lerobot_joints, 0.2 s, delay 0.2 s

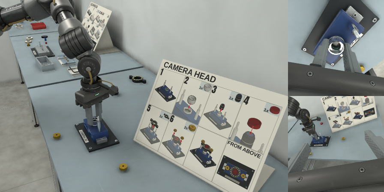R joints 54 75 -14 117 -56 20 -83, 512 -339 1173, 59 75 -30, 77 -64 -6, 110. L joints 111 5 -128 81 -58 27 -45, 590 106 885, 0 0 -100, -52 -86 0, 29. Torso joints 655. Camera 889 -715 1414, -13 88 -45, 99 15 0
{"right_j1.pos": 54.2, "right_j2.pos": 74.7, "right_j3.pos": -14.3, "right_j4.pos": 117.5, "right_j5.pos": -56.3, "right_j6.pos": 20.2, "right_j7.pos": -82.6, "right_grip.pos": 100, "left_j1.pos": 111.3, "left_j2.pos": 5.0, "left_j3.pos": -127.7, "left_j4.pos": 80.8, "left_j5.pos": -57.7, "left_j6.pos": 26.6, "left_j7.pos": -44.9, "left_grip.pos": 26, "t1.pos": 655.5}

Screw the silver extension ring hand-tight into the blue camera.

{"right_j1.pos": 54.1, "right_j2.pos": 74.8, "right_j3.pos": -14.2, "right_j4.pos": 117.5, "right_j5.pos": -56.2, "right_j6.pos": 20.2, "right_j7.pos": -82.6, "right_grip.pos": 100, "left_j1.pos": 111.6, "left_j2.pos": 4.8, "left_j3.pos": -128.2, "left_j4.pos": 81.2, "left_j5.pos": -57.2, "left_j6.pos": 26.5, "left_j7.pos": -99.5, "left_grip.pos": 0, "t1.pos": 655.6}
